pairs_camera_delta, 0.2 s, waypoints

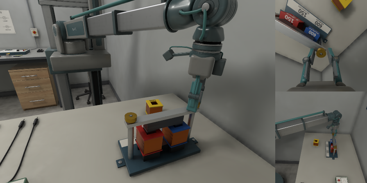R 159 31 404, -2 91 42, 54 -35 77, 39. Camera 349, 2 -91 -42

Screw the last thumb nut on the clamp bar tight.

rotation rx=+0.1 ry=-6.1 rz=-2.9
